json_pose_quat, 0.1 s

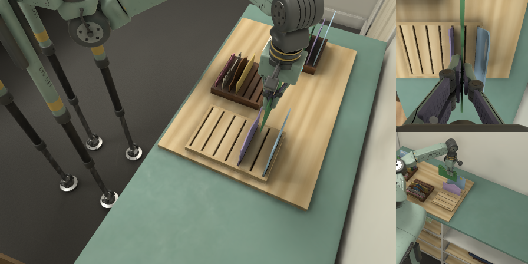R 767 -95 208, 1 0 -100, 99 -12 1, 2. Base. Camera 763 -622 794, -19 54 -82, 95 33 0
{"arm": {"position": [0.767, -0.095, 0.208], "rotation": [0.003, 0.750, 0.661, 0.003], "gripper": 0.002}, "base": [0.000, 0.000, 0.000]}

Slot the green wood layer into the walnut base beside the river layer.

{"arm": {"position": [0.751, -0.043, 0.215], "rotation": [0.001, 0.750, 0.662, 0.002], "gripper": 0.000}}
